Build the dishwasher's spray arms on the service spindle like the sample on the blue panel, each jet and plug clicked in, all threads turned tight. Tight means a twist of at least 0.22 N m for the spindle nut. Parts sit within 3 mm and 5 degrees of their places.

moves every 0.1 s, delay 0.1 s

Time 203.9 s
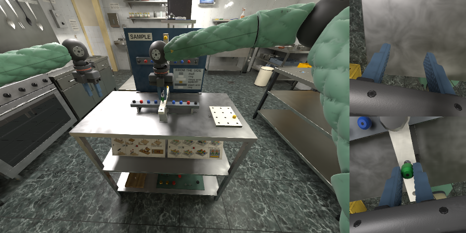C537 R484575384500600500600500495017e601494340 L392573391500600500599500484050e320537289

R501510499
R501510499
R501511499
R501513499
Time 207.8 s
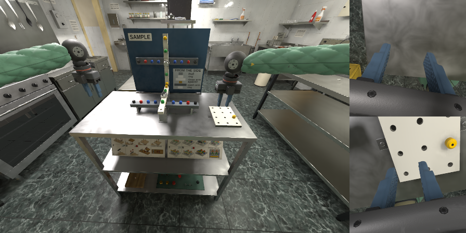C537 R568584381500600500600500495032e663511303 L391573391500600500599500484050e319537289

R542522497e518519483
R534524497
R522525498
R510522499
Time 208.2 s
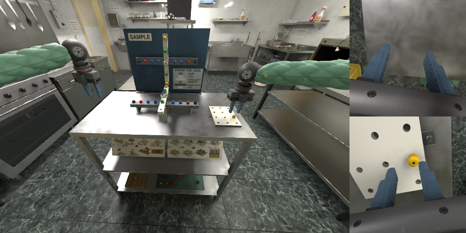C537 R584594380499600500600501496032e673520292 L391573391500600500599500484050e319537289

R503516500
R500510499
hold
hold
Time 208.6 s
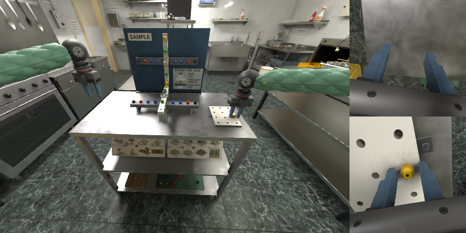C537 R586601380500600500600500496032e674524292 L391573391500600500599500484050e319537289

R501498499
R501499499
R500499499500500500468
R500499499
hold
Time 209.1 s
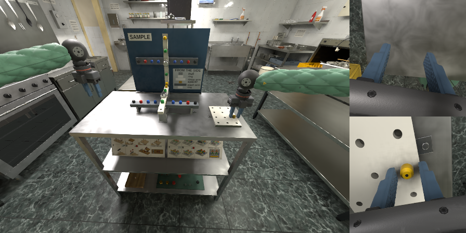C537 R586601380500600500600500496032e674524292 L391573391500600500599500484050e319537289

hold
R500497499
R500491499
R499484499
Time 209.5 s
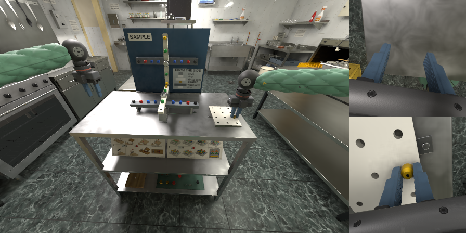C537 R586601380500600500600500496017e674524292 L391573391500600500599500484050e319537289

R491482498e493491508
R482484497e488487514
R470485495e482485521
R459484494
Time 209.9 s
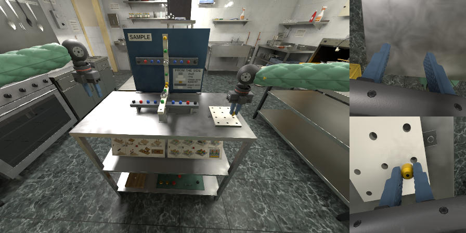C537 R582595380500600500600500496017e672520293 L391573391500600500599500484050e319537289

R454484494
R452485493e472485531
R450486492e469483531
R452487493e468484530
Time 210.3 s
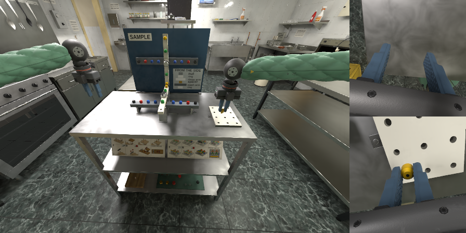C537 R562589378500600500600500496017e663513304 L391573391500600500599500484050e319537289

R452488493e467487530
R451488493e465487530
R452489493e463488529
R451488493e460488529
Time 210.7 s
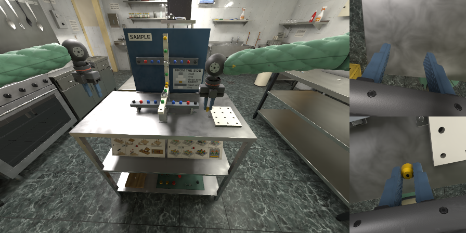C537 R541584375500600500600500496017e650505315 L391573391500600500599500484050e319537289

R451488493e459488528
R450488493e458489527
R451489493e457491525
R452490493501500500500e457492523
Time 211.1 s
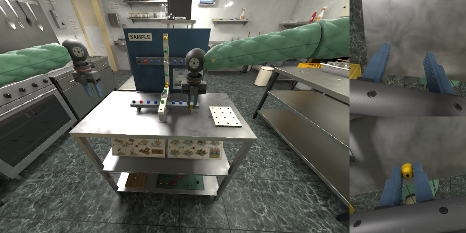C537 R518579372500600500600500496017e633498325 L391574391500600500599500484050e319537289

R451489492e455492523
R452489493e455493521
R456490494e457495518
R461491494e462497515
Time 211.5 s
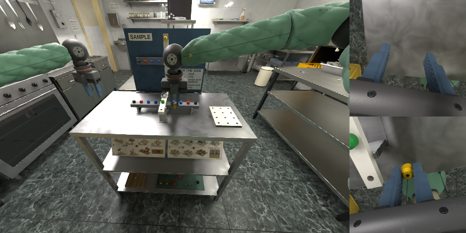C537 R497575370501600500600499496017e615493334 L391573391500600500599500484050e320537289

R472493495e472499512
R483495496e480502509
R493497498e489504506
hold
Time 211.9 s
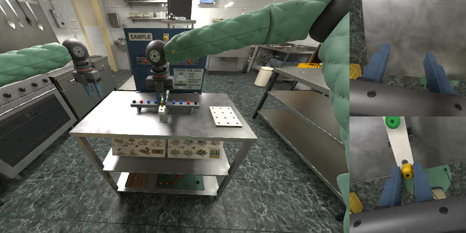C537 R484572368501600500600499496017e604490337 L392574391500600500599500484050e320537289

hold
hold
R501503498
R501508498
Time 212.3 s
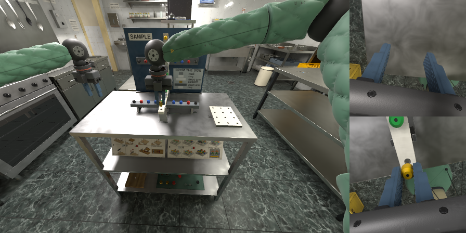C537 R483572368500600500600500496017e603490337 L392573391500600500599500484050e320537289

R501510499
R501509499
R501509499
R501510499
